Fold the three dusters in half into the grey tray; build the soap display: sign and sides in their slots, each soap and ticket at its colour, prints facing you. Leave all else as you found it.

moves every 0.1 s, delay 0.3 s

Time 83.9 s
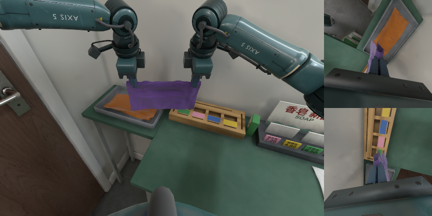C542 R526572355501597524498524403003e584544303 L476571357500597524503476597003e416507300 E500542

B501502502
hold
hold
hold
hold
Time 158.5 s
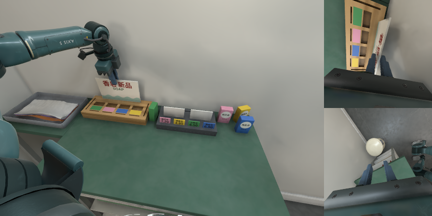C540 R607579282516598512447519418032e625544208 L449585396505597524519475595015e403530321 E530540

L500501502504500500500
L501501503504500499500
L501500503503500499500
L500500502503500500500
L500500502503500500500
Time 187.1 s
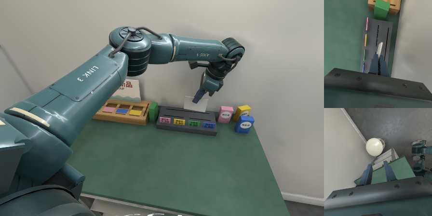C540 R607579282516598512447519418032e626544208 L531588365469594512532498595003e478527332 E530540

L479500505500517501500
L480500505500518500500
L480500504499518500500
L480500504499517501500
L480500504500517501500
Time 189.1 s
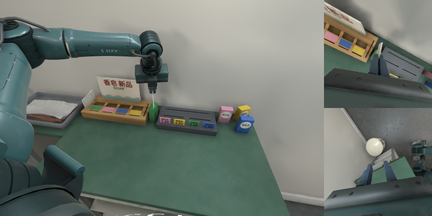C540 R607579282516598512447519418032e625544208 L490585375500594535600498504003e420526331 E530540

L489509504500509500500
L496514502
L499516502
L499516503500500500500
L499516502
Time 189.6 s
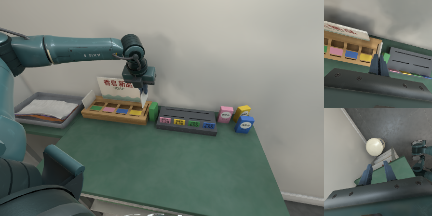C540 R607579282516598512447519418032e626544208 L482589378508593535598499481003e410530327 E530540

L499515502
L499510501
hold
hold
hold
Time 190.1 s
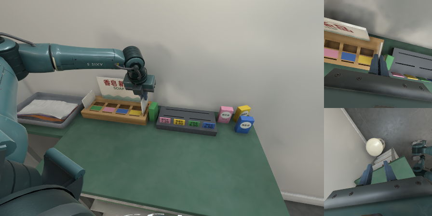C540 R607579282516598512447519418032e625544208 L481597379508593535598499482003e411532327 E530540

L501501500
L502503500500501500500
L502504501
L501503501
L502503501501500501500
L502503500
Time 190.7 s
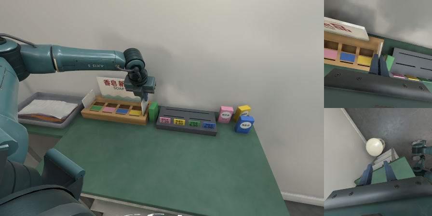C540 R606579282516598512447519418032e625544208 L482598379508593535598499481003e411533328 E530540

L501502500
hold
hold
L500500500
L500500500500500499500
L500501500
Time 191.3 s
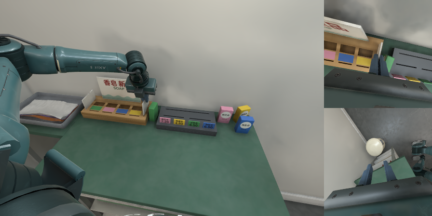C540 R606579282516598512447519418032e625544208 L483599379507593536598500481003e412533328 E530540

hold
L499501500
L499502500
hold
L500502500
L500502500
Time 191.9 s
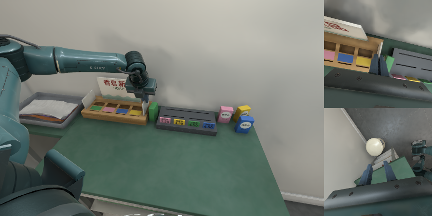C540 R606579282516598512447519418032e625544208 L482600379508593536598499481003e412533328 E530540

L500503500
hold
L500502500
L500502500
L500503500
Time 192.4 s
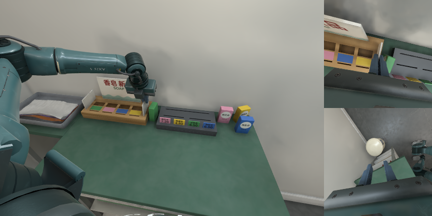C540 R607579282516598512447519418032e625544208 L482601379508593535598499481003e412533328 E530540

hold
L500502500
L500502500
L500502500
L500502500
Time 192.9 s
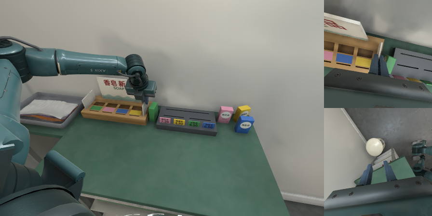C540 R607579282516598512447519418032e625544208 L482602379508593535598499481003e412534328 E530540

L500502500
L500502500
L500502500
L500502500
L500503500
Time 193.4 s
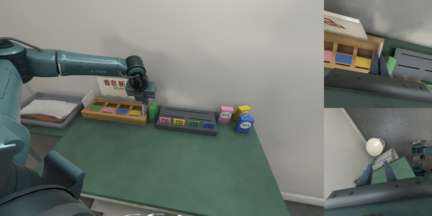C540 R607579282516598512447519418032e625544208 L482603379508593535598499481003e412534328 E530540

L500504500
L500500500
hold
hold
hold
hold
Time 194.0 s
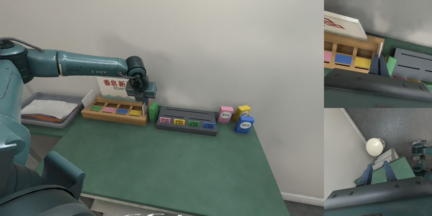C540 R606579282516598512447519418032e625544208 L482604380508593535598499481003e412534328 E530540

hold
L500500500500500500510
L500500500500500500505
L500500500500500500506
hold
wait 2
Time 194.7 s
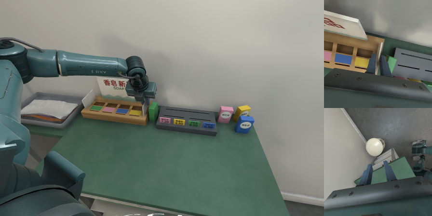C540 R607579282516598512447519418032e625544208 L482603379508593535598499481008e412534328 E530540

L500498500
L500491500
L500484499
L500482499
L500484499
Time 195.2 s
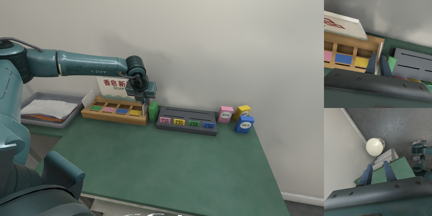C540 R606579282516598512447519418032e625544208 L482603379508593535598499481014e412534328 E530540

L500491499
hold
hold
L506501498496502501505
L512501496491505502511
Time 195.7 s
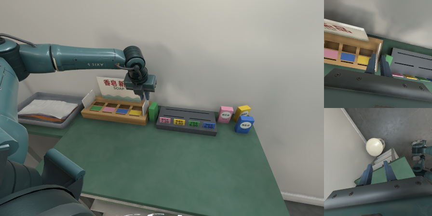C540 R606579282516598512447519418032e625544208 L482596379508593536598499481014e411533327 E530540

L516501495490506502500
L515501495490506502507
L514501495490506503500
L513501495490506503500
L509504497494504502500
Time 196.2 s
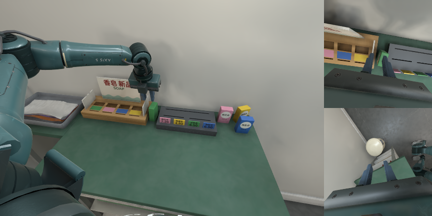C540 R606579282516598512447519418032e625544208 L488596377508597522596499473032e418532331 E530540

L503507499
L500509500
L500509500
L500506500
hold
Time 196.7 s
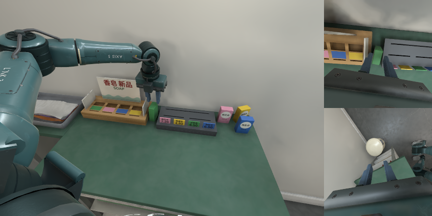C540 R607579282516598512447519418032e626544208 L492599375505599513595499468032e423532333 E530540

hold
hold
L500502500
L500505500
L500506500
L500506500
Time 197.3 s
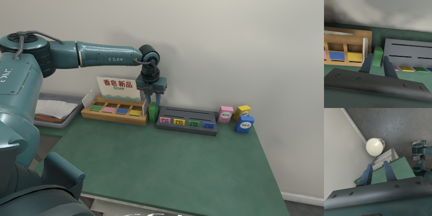C540 R606579282516598512447519418032e625544208 L492601375505599513595499468032e423533333 E530540

L500506500
L500506500
L500506500
L500506500
L500504500
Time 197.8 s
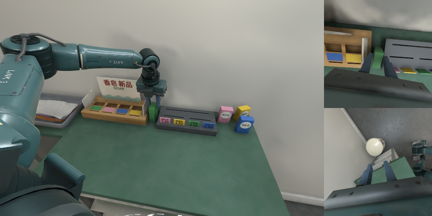C540 R607579282516598512447519418032e625544208 L492603375505599513595499468032e424534334 E530540

Le501497500
hold
hold
L500501500499500500496
hold
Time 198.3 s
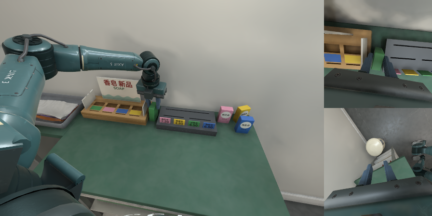C540 R607579282516598512447519418032e625544208 L491605375505599513595499468032e424534334 E530540

L500500500500500500496
L500499500500500500496
hold
L500500500500500500496
hold
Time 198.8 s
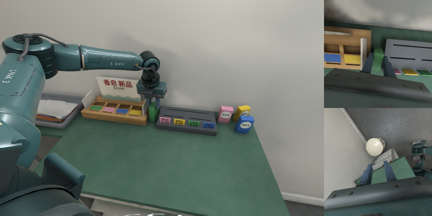C540 R607579282516598512447519418032e625544208 L492605375505599512595499468026e424534334 E530540

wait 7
L500492500
L500484500
L501479500
L501479500
L501479500
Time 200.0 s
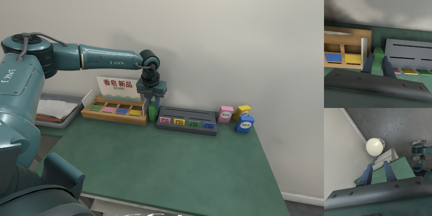C540 R606579282516598512447519418032e625544208 L492603375505599512595499468026e424533334 E530540

L500479500
L499477500500499500500
L498475500500498500500
L498473500500498500500
L496475500500497500500
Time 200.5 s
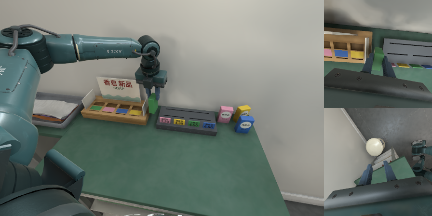C540 R607579282516598512447519418032e625544208 L492592375505599512595499468026e423530333 E530540

L489484502500493500500
L481494504500488500500
L477499504500486500500e487499494
L477499504500486500500e488498494
L478499504500486500500
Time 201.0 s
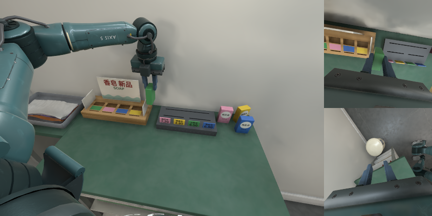C540 R606579282516598512447519418032e625544208 L488581376504599513597499476026e421526332 E530540

L477499504500486501500
L477499504500486501500
L477499504500485500500
L477501505500484500500
L477503505500483500500
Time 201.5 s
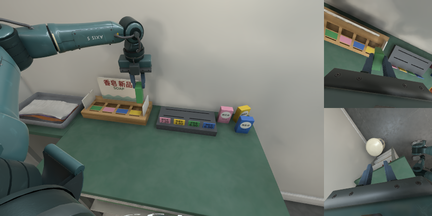C540 R607579282516598512447519418032e625544208 L475581379500599513600499505026e413527328 E530540

L477503505500483500500
L476503505500483500500
L476504505500482500500
L476504504500482500500
L476504504500482501500
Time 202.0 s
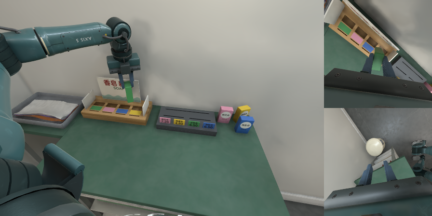C540 R607579282516598512447519418032e625544208 L462582382497599513594499535026e408529325 E530540

L476503505500482500500
L476503505500483500500
L476504504500483500500
L476504504501482500500
L476504505501482500500
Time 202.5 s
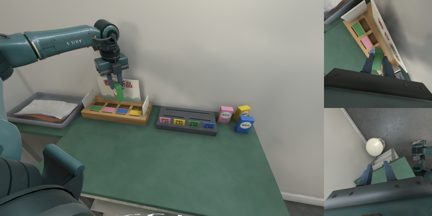C540 R606579282516598512447519418032e625544208 L451584384493599511579499561026e405531323 E530540

L477503505500483500500e496498496
L477503504500483500500
L477502505500482500500
L476504505500482500500
L476504505500482500500
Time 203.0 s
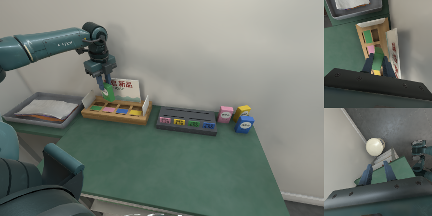C540 R607579282516598512447519418032e625544208 L438586387490599508555499583026e401532321 E530540

L478504504500483500500
L485505503500489500500
L493508502500494501500
L496509502500497501500
L497509502500497500500
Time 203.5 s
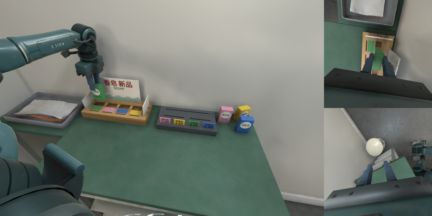C540 R607579282516598512447519418032e626544208 L426589390489599504526499597026e400533320 E530540

L497509502500497499500
L497508502500497500500
L498505501
hold
hold
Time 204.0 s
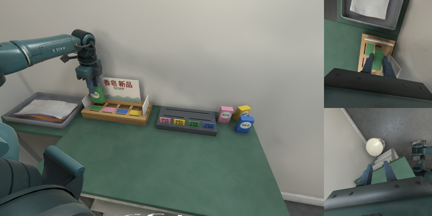C540 R607579282516598512447519418032e626544208 L424594391488599503519499598026e401534320 E530540

hold
L500500500
L500501500
L500502500
L499502500500501499500
L499502500
L499502500
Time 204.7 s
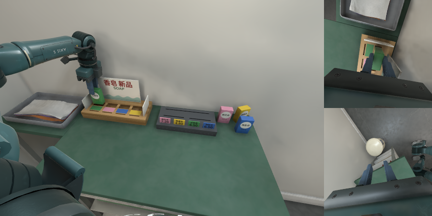C540 R607579282516598512447519418032e625544208 L424595391488599503519499598026e401535320 E530540

L500502500
L500502500
L500502500
L500502500
L500502500
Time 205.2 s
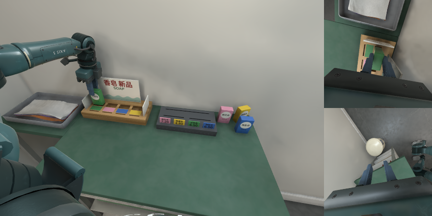C540 R606579282516598512447519418032e625544208 L423596391489599503520499598026e400535320 E530540

L500502500
L500502500
L501502500
L501502500
L500502500
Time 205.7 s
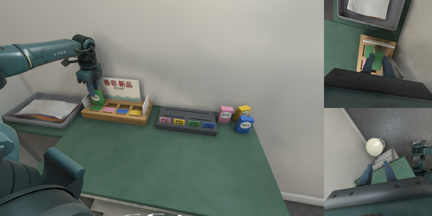C540 R607579282516598512447519418032e625544208 L423597391489599503520499598026e401535320 E530540

hold
L500502500
L500502500
L500502500
L500502500
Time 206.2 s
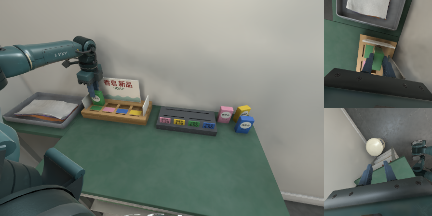C540 R607579282516598512447519418032e625544208 L423599391489599503520499598026e401535321 E530540

L500502500
L500502500
L500502500
L500502500
L500502500
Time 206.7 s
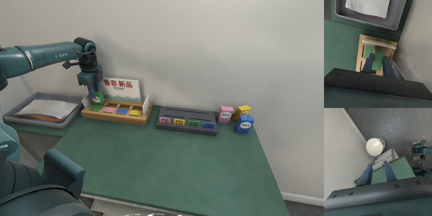C540 R607579282516598512447519418032e625544208 L423600391489599503520499598026e401536321 E530540

L500503500
hold
L500500500
hold
hold
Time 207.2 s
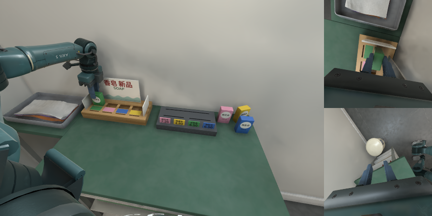C540 R606579282516598512447519418032e625544208 L423600392488599504520499598026e401536321 E530540

hold
hold
hold
hold
hold
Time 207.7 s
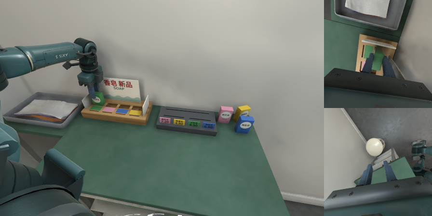C540 R606579282516598512447519418032e625544208 L423600391489599503520499598026e401536321 E530540

hold
hold
hold
L500500500500500500510
L500500500500500500508
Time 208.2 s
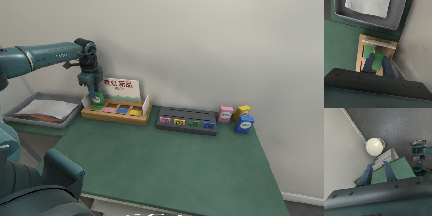C540 R607579282516598512447519418032e625544208 L423600391489599503520499598026e401536321 E530540

hold
hold
L500499500
L500494500
L500487499
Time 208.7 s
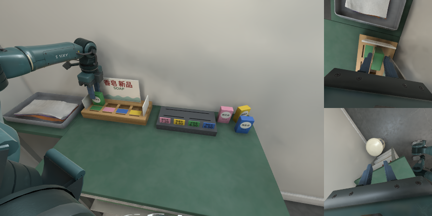C540 R606579282516598512447519418032e625544208 L423600391489599503520499598034e401536321 E530540

L500484499
L501484498500500500503
L506486492
L512488485500499499500
L515489481500499498500
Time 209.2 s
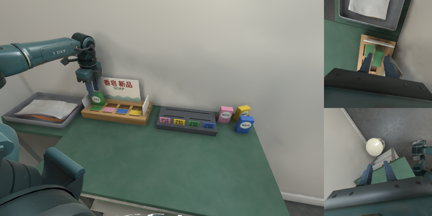C540 R607579282516598512447519418032e625544208 L423595391489599504520499598034e400535320 E530540

L516490481499499498500
L516490481
L516490481499499498503
L516489481499499498500
L515490482499499498500
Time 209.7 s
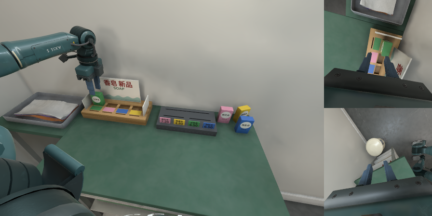C540 R607579282516598512447519418032e626544208 L430589383491600503518499598037e396535317 E530540

L510494489
hold
hold
hold
hold
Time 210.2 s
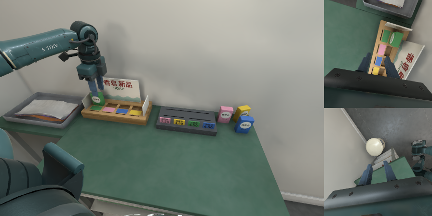C540 R606579282516598512447519418032e625544208 L436584374493600502517499599040e394536314 E530540

hold
B500499500
B502494500
B504488500
B507481500
B508476499
B510471499
B511468499
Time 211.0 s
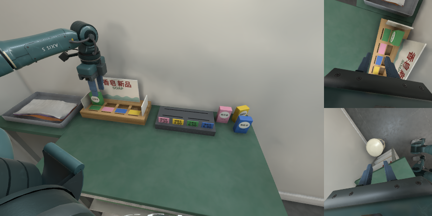C540 R607579282516598512447519418032e627544208 L436584374493600502517499599040e395536314 E530540

B512465499
B512464499
B512465500
B511466500
B510469499
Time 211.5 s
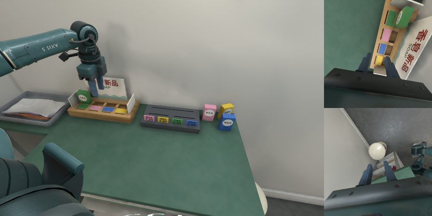C540 R607579282516598512447519418032e626544208 L436584374493600502517499599040e394536314 E530540

B509472499
B508477499
B506483500
L499500500 B504489500
hold
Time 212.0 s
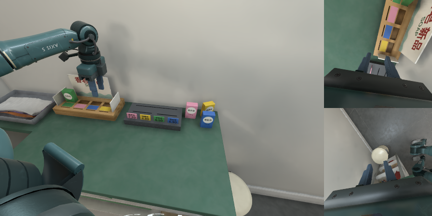C540 R606579282516598512447519418032e625544208 L436584374493600502517499599040e394536314 E530540

hold
hold
hold
hold
E501500
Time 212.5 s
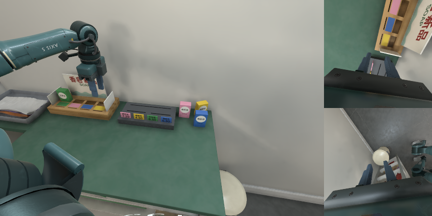C540 R606579282516598512447519418032e625544208 L436584374493600502517499599040e394536314 E530540

E510500
E522500
E527500
hold
hold
